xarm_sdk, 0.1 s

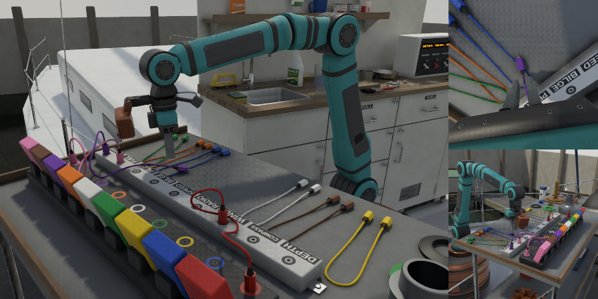R 643 -411 64, -4 5 -100, 74 67 0, 15. Camera 1389 131 436, -83 -42 -37, -46 89 0
arm.set_servo_cartesian([643.4, -410.7, 64.3, 179.7, -3.8, 131.9])
arm.set_gripper_position(120)

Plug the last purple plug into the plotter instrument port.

arm.set_servo_cartesian([645.3, -412.5, 41.9, 179.8, -0.3, 131.1])
arm.set_gripper_position(116)
